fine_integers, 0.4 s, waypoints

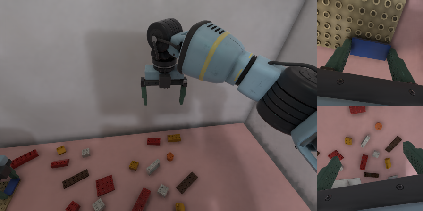R 590 -34 313, 0 0 -100, 0 -100 0, 110. L 456 552 23, 1 0 -100, 99 12 1, 63. Base. Camera 174 -3 633, 77 -3 -63, -3 -100 0
59048,-3376,31269,31409,-7,-73,11000,45607,55234,2288,20805,23490,88,6289,0,0,0

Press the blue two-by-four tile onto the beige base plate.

59053,-3359,31271,31408,-7,-75,11000,45630,55114,2138,20801,23484,103,5328,2,-8,0
